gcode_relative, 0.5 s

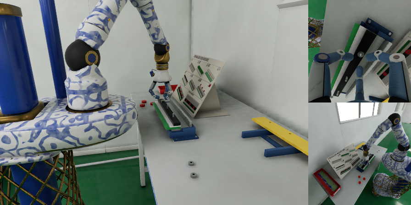R 385 270 85, 0 1 -100, 100 -8 0, 33, tips 0 -25 133, 21 13 132, -21 12 132. Base. Camera 165 -772 406, 16 94 -30, 98 -18 -4

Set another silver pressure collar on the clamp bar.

G91 G1 X-3.7 Y-101.6 Z17.8 A-0.2 B0.0 C0.0 S31.6
